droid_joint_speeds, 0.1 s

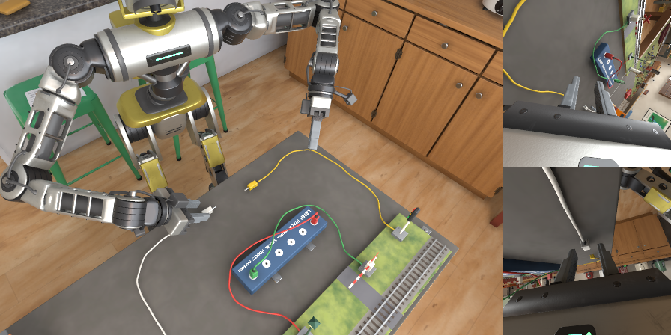R joints 43 44 -50 102 -82 71 -56, 413 -80 30, -9 73 -67, -99 -12 0, 37. L joints 52 86 -53 128 -95 46 -88, 429 251 125, 54 -44 -72, 55 -46 70, 28. Torso joints 352. Base. Camera 868 -216 780, -53 34 -78, 50 86 3

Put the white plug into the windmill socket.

[-0.05, -0.08, -0.07, 0.00, -0.10, -0.09, 0.03, 0.66, 0.00, 0.00, 0.00, 0.00, 0.00, 0.00, 0.00, 0.75, 0.000, 0.000, 0.000, 0.00]
